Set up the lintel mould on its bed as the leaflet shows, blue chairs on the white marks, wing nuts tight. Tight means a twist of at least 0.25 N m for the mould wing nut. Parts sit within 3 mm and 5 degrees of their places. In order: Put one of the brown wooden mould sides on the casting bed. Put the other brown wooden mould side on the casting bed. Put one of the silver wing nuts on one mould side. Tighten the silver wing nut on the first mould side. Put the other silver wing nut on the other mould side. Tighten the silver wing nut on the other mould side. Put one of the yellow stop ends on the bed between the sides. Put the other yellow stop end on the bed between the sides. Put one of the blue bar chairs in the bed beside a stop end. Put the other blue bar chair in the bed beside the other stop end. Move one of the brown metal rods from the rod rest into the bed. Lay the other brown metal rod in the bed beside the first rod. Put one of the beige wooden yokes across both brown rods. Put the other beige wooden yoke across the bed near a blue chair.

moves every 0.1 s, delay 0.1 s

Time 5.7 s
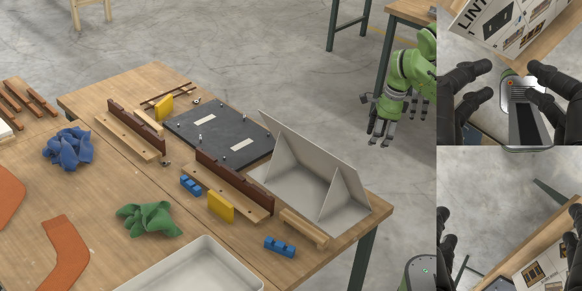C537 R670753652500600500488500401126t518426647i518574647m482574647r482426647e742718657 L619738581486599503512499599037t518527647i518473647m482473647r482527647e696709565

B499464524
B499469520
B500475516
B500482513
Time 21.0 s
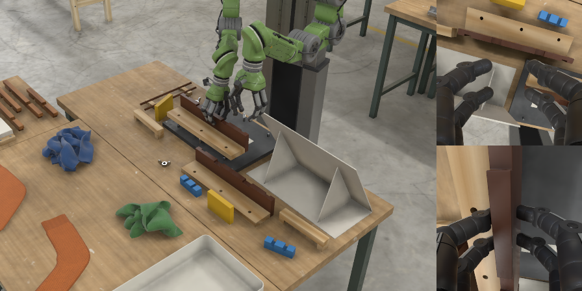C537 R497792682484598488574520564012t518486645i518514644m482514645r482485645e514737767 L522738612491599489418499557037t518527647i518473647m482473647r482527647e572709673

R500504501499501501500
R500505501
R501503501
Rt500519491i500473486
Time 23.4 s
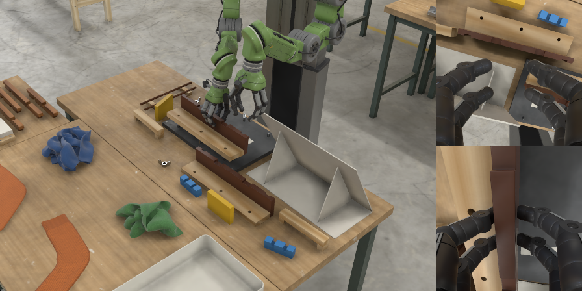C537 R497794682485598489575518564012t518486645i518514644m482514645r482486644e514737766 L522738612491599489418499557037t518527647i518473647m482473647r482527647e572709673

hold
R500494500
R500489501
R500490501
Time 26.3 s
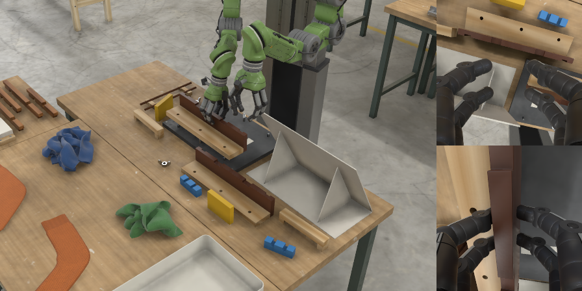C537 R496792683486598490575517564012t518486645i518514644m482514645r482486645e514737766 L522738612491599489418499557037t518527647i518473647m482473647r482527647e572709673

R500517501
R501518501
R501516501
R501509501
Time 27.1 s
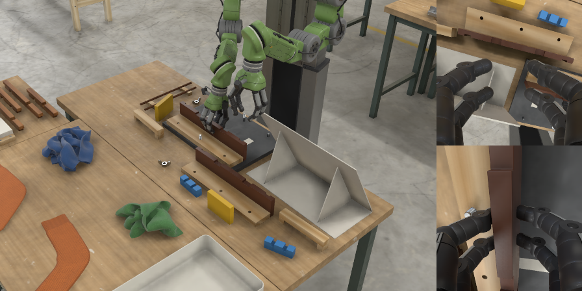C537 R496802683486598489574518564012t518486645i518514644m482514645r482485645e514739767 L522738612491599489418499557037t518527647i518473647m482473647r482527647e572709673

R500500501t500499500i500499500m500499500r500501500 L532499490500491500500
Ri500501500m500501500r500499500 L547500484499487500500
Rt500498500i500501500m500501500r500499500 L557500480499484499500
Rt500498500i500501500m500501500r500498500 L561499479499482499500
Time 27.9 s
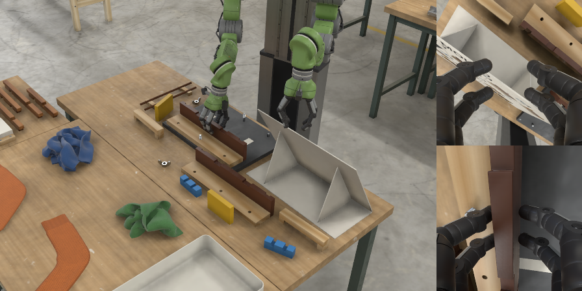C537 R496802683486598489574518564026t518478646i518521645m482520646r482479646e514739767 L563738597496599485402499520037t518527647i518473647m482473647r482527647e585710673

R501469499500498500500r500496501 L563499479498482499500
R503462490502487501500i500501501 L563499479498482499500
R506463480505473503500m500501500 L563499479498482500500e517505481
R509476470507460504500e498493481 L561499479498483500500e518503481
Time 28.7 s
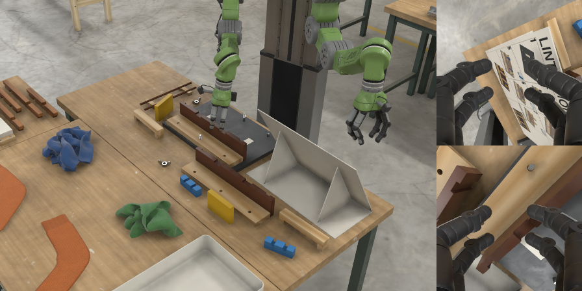C537 R501786664487599491501509600038t518473647i518527647m482527646r482473647e512733749 L613738579502598480404496471037t518527647i518473647m482473647r482527647e599711660

R510504463506447504500 L506498500499498499500
R510504463506447504500
R511504462506447503500
R510505461505448503500
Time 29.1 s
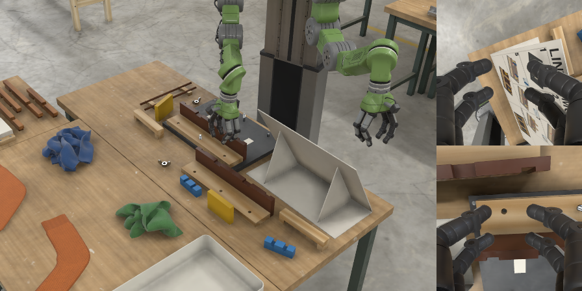C537 R506788645489599493423496564038t518473647i518527647m482527646r482473647e513728727 L616737578504598480405497468037t518527647i518473647m482473647r482527647e601711659

R510505461505448503500
R511505461505447503500
R511504462504447502500
R510504463504448502500
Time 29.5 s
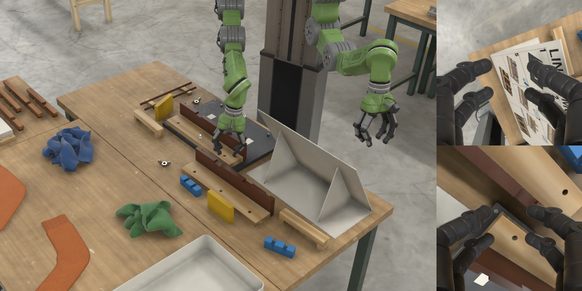C537 R510790628490599494401490492038t518473647i518527647m482527646r482473647e514721709 L616738578504598480405497468037t518527647i518473647m482473647r482527647e601711659

R509504465503452502500 L499498503
R507503471502460501500
R505502479502470501500
R503501489500483501500
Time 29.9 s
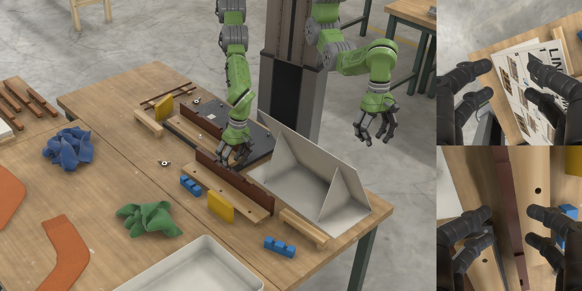C537 R513792615492599494423490437038t518473647i518527647m482527646r482473647e515713695 L616737578504598479405497468037t518527647i518473647m482473647r482527647e601711659

R501500498499494500500
hold
hold
hold
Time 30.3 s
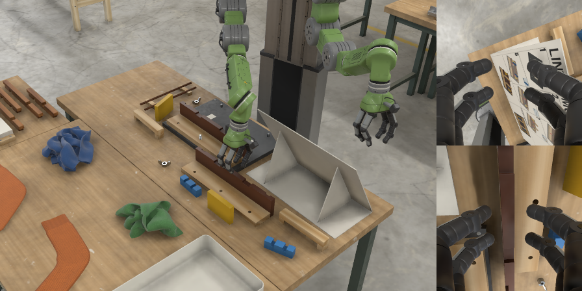C537 R514792614492599493426489433038t518473647i518527647m482527646r482473647e516713694 L616737578504598479405497468037t518527647i518473647m482473647r482527647e601711659

hold
hold
R499499501 L499499502
R499499502
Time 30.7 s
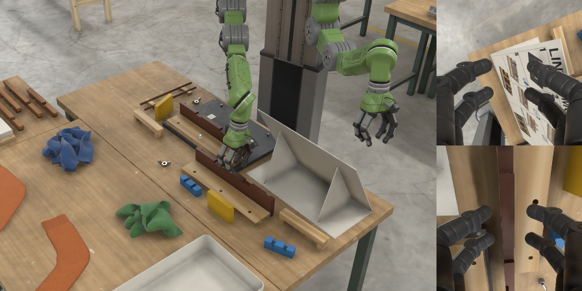C537 R514792614492599493426489433038t518473647i518527647m482527646r482473647e515713694 L616738578504598480405497468037t518527647i518473647m482473647r482527647e601711659

hold
hold
hold
R499510501
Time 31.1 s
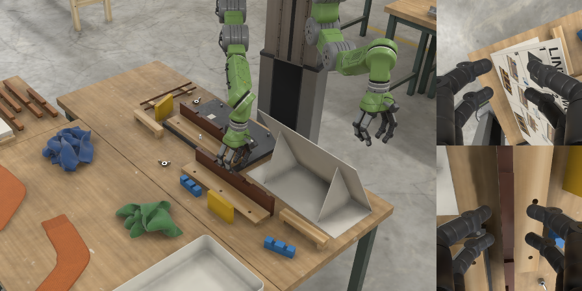C537 R514792614492599493426489433038t518473647i518527647m482527646r482473647e515713694 L615737578504598480405497468037t518527647i518473647m482473647r482527647e601711659

R499521501
R499527501
R500527501
R500523502
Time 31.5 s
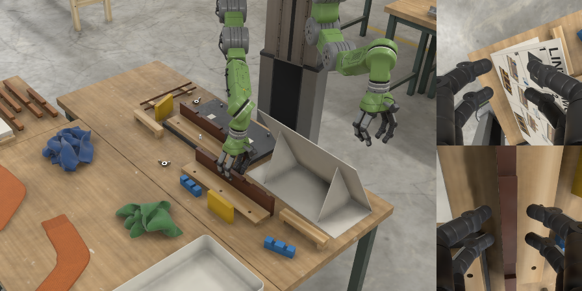C537 R513801614492599494426490433038t518473647i518527647m482527646r482473647e515714692 L615737578504598480405497468037t518527647i518473647m482473647r482527647e601711659

R500516502e500506496
R500507502 Le500497499
L500498502
hold
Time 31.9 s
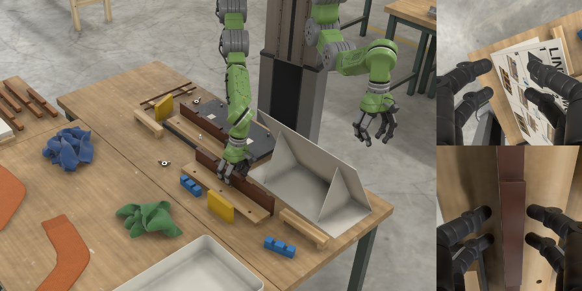C537 R513807614492599493426489433038t518473647i518527647m482527646r482473647e516715690 L615737578504598480405497468037t518527647i518473647m482473647r482527647e601710659

hold
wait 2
Rt500506500i500494500m500495500r500506500
Rt500511500i500489500m500490500r500511500
Rt500512500i500488500m500489500r500512500
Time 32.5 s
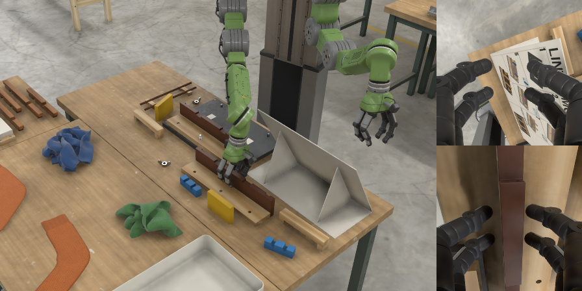C537 R513807614492599493426489433032t518476647i518525647m482525646r482476647e516715690 L616737578504598480405497468037t518527647i518473647m482473647r482527647e601710659

Rt500505500i500495500m500490500r500506500
Rt500504500i500495500m500496500r500505500
Rt500502499i500498499m500499500r500502499
Rt500511496i500486495m500488495r500515494
Rt500518491i500475488m500476488r500525487
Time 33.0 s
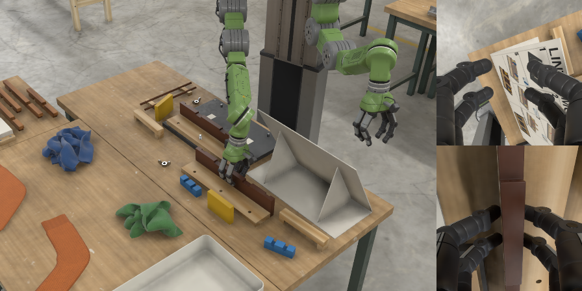C537 R513807614492599493426489433015t518485647i518516647m482516646r482485647e516715690 L616737578504598480405497468037t518527647i518473647m482473647r482527647e601710659

R499491502t500521490i500471485m500472485r500529485
R499475502t500519491i500472486m500474487r500527487
R499458506500506499500t500519491i500472485m500473486r500526487
R499443514499515498500
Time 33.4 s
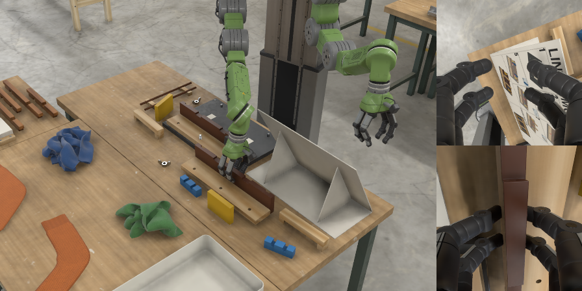C537 R513799615493600494424490435012t518487646i518515646m482515646r482487646e515715694 L615737578504598480405497468037t518527647i518473647m482473647r482527647e601710659

R497442527500527498500
R496449538500540497500
R496462545501549496500
R496471547502553497500
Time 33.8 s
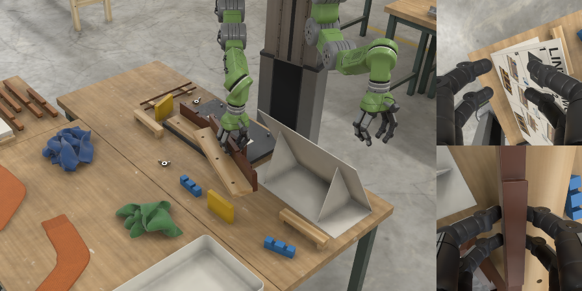C537 R512779629495600496402495482012t518487646i518515646m482515646r482487646e514717710 L616737578503598480405497468037t518527647i518473647m482473647r482527647e601710659

R500478547503553497500
R506483545504553498500t500518492i500472486r500524488
R513486542504553499500
R519488540504553500500
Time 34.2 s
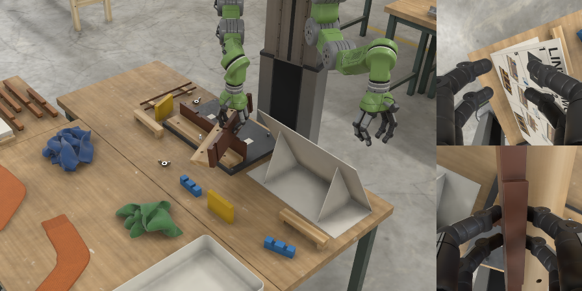C537 R514772648499600502417498556012t518487646i518515646m482515646r482487646e514720724 L615737578504598480405497468037t518527647i518473647m482473647r482527647e601710659

R525490539505553500500
R530493538505553501500t500517492i500474487m500475488r500523489
R533495535505552502500
R536497533506551502500t500516492r500522489
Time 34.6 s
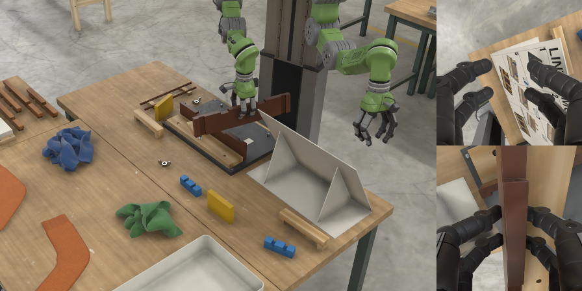C537 R525770662501600506470494595012t518487646i518515646m482515646r482487646e515723732 L616737578504598480405497468037t518527647i518473647m482473647r482527647e601710659

R534498529506545501500i500475487
R528499523505536502500i500474487r500522490
R518499515504523501500
R508498508502510500500t500517492i500473486m500474487r500523489
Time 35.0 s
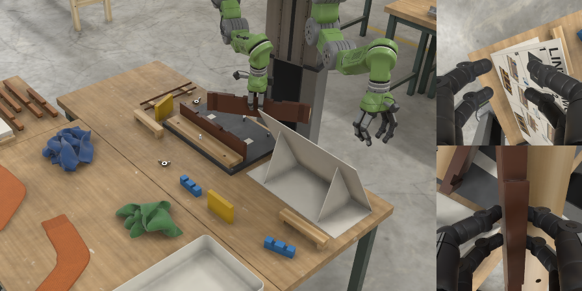C537 R538770673504599511531488594012t519487646i518515646m482515646r482487646e517727739 L616737578504598480405497468037t518527647i518473647m482473647r482527647e601710659

Re499482501
R500498501501500500500
hold
hold
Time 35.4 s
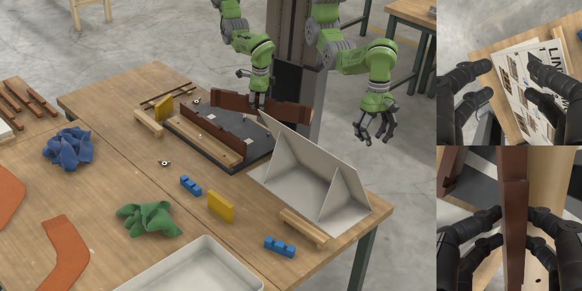C537 R539770673504599512533487593012t519487646i518515646m482515646r482487646e517727738 L615737578504598480405497468037t518527647i518473647m482473647r482527647e601710659

R500498502 B500500497
B498500487
B495500472
B493500457
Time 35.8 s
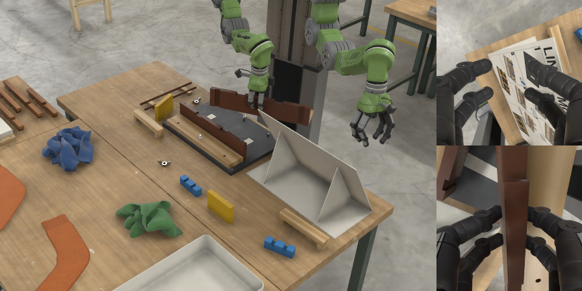C537 R537770674504599512535487593012t519487646i518515646m482515646r482487646e517727740 L612738577503598480404497471037t518527647i518473647m482473647r482527647e600710659

B492501445
B490501436
B489501430
B488500426
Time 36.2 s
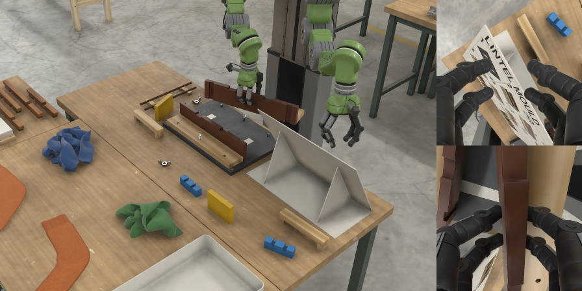C537 R527770685507599511553487584012t519487646i518515646m482515646r482487646e521727753 L581737575499598479401497490037t518527647i518473647m482473647r482527647e585710657

B489501426
B489501430
B490501437
B491500446
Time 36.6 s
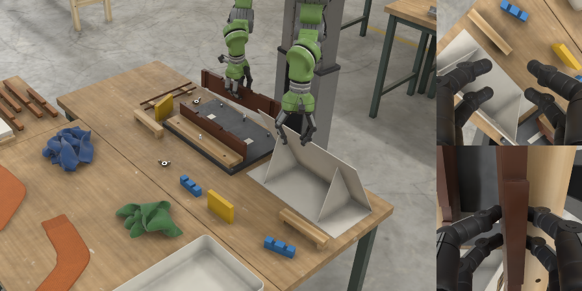C537 R520770696509599510567487573012t519487646i518515646m482515646r482487646e525727763 L552737578495598480400497508037t518527647i518473647m482473647r482527647e573710657

B494500458
B496500472
B498500486
hold
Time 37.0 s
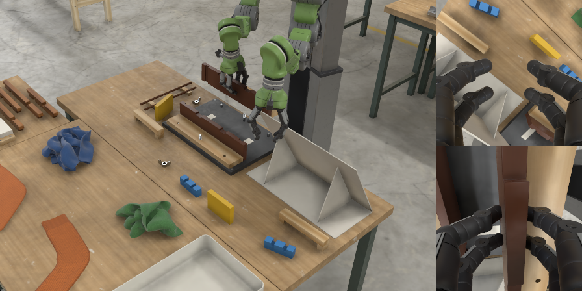C537 R516770703510599508575487565012t519487646i518515646m482515646r482487646e530727770 L535737582493598480402497520037t518527647i518473647m482473647r482527647e563710660

hold
hold
Rt500516493
hold
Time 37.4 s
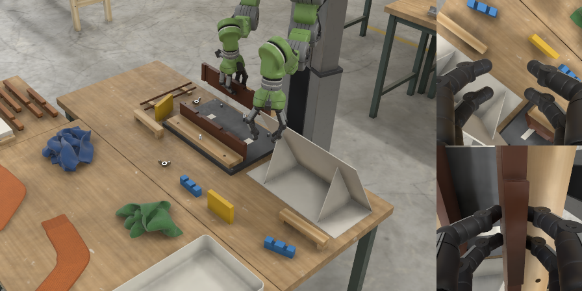C537 R516770703509599509575487565012t519487646i518515646m482515646r482487646e530727770 L535737582493598481402497520037t518527647i518473647m482473647r482527647e563710660

hold
Rr500522490
hold
hold
R501514501
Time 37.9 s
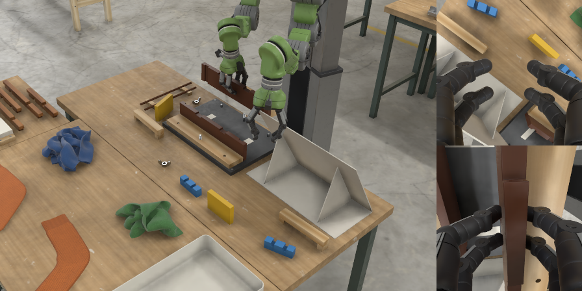C537 R516770703509599509575487565012t519487646i518515646m482515646r482487646e530727770 L535737582493598480402497519037t518527647i518473647m482473647r482527647e563710660

R501530502e501514503
R501539502e501515505 Le500499499
R501539501
R501530501t500515493i500474487m500475487r500521490
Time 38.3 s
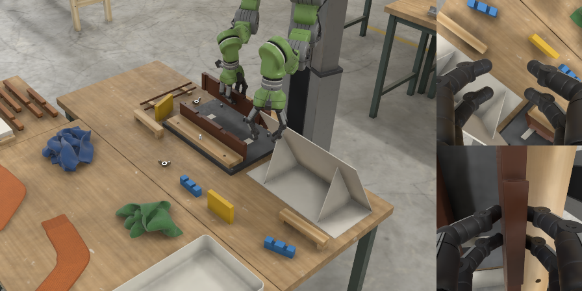C537 R516785703510599509575487565012t519487646i518515646m482515646r482487646e530734772 L535737582493598481402497519037t518527647i518473647m482473647r482527647e563710660

R501517501
R501507501
hold
hold
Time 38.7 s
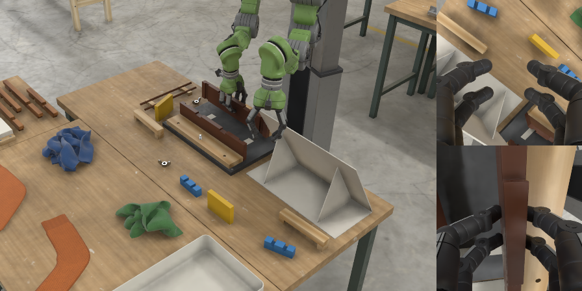C537 R517790703509599509575487565012t519487646i518515646m482515646r482487646e530736772 L535737582493598481402497519037t518527647i518473647m482473647r482527647e563710660

hold
R501503501500500498500
R501507501501500497500
R500505501
hold
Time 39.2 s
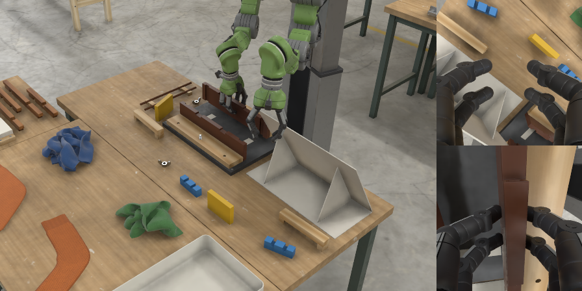C537 R517793703512599509575485565012t519487646i518515646m482515646r482487646e530737772 L535737582493598480402497519037t518527647i518473647m482473647r482527647e563710660

hold
hold
R501500501
R501504501
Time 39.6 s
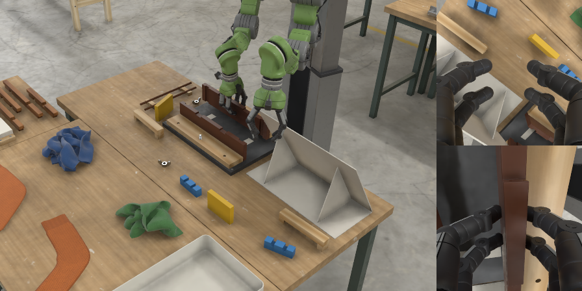C537 R517793703512599509575485565012t519487646i518515646m482515646r482487646e530737772 L535737582493598481402497519037t518527647i518473647m482473647r482527647e563710660

R500512501500500500500
R500518502
R500519502
R501515501
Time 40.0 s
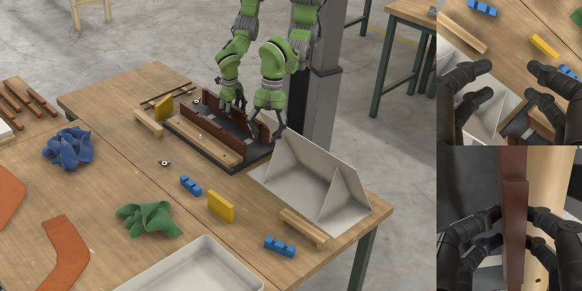C537 R517800703512599510575485565012t519487646i518515646m482515646r482487646e530739772 L535737582493598481402497519037t518527647i518473647m482473647r482527647e563710660

R501508501
hold
hold
R500500502t500512495i500479490m500480490r500516493 L490507509500506499500t500496500i500503500m500503500r500497500
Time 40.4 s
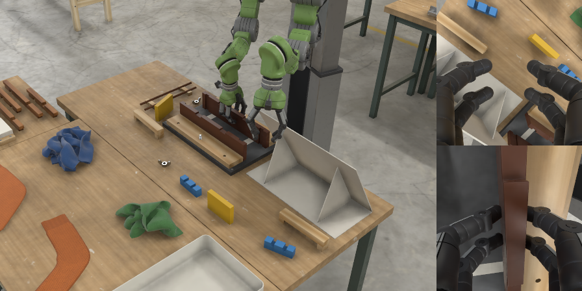C537 R517803703511599509575485565012t519487646i518515646m482515646r482487646e530740772 L535737582493598480402497519037t518527647i518473647m482473647r482527647e563710660

R500499502500500500500t500504498i500493497m500493497r500506498 L478516518501512497500t500494500i500505500m500505500r500495500
Rt500499500i500501500m500501500r500499500 L468523526501517496500t500494500r500495500
Rt500499500r500499500 L461528530501521496500t500494500i500505500m500505500r500495500
Rt500498500i500502500m500502500r500499500 L457531533501523495500i500505500m500505500r500495500
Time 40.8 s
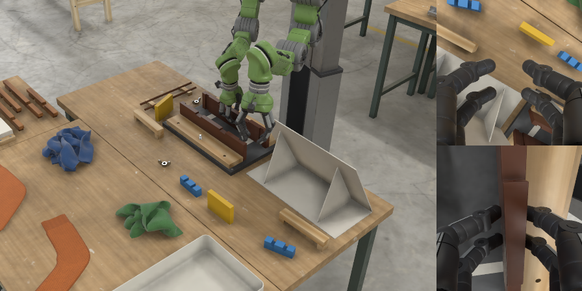C537 R517803703511599509575486565016t519485646i518517647m482517646r482485646e530740772 L525745590494598483407501538027t518521647i518477647m482477647r482522647e561713664

R501499501t500498500i500502500m500502500r500498500 L456532534501523495500t500496499i500504499m500504499r500496499
R501499501t500494500i500505500m500505500r500494500 L457532533502524496500t500489496i500516495m500516495r500484495
R501496501t500494500i500505500m500505500r500493500 L457533533502524497500t500498499i500503499m500503499r500497499
R500483501t500495500 L457532533502524497500t500502501i500499501m500499501r500501501
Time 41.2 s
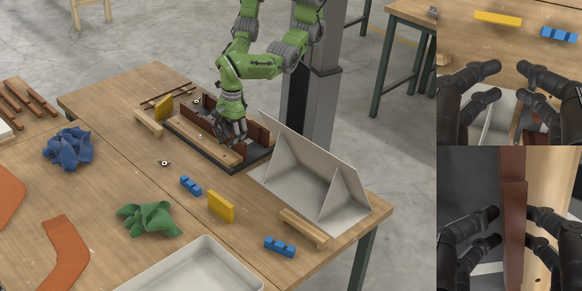C537 R517802703512599509575485564025t519480646i518521647m482521646r482480646e530740772 L504761606496599488429506571007t518512644i518489644m482489644r482511644e554720671

R498468503500501501500 L456532534502524497500t500506502
R490458512500505501500 L456532534502524498500
R480456523500510501500 L456532534502524498500
R469465535501515502500 L456532534502524498500
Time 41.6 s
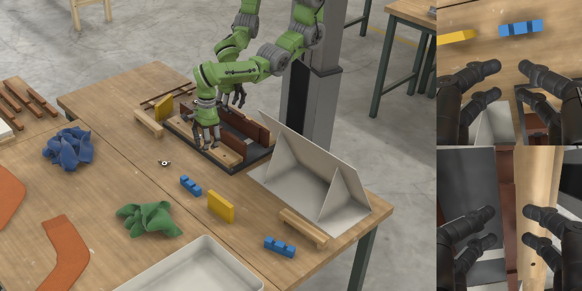C537 R512787708511599508580487559029t519477646i518523647m482523646r482477646e530735775 L485776620498600492459507591018t518517646i518483646m482483646r482517646e546723673

R460476544502519503500 L456532534502524499500
R456484549502521503500 L456532533503524499500
R455488550502522503500 L456531532503524499500
R455490549502522504500 L457530531503523500500
